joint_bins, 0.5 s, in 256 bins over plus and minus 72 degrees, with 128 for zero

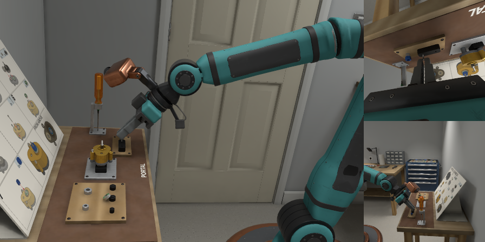R joints 12 -16 126 5 28 -7, 614 -105 44, 66 -10 -75, 15 99 0, 5. Camera 691 760 433, -24 -90 -36, -97 22 11

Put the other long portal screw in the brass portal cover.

127 126 122 126 135 130 1
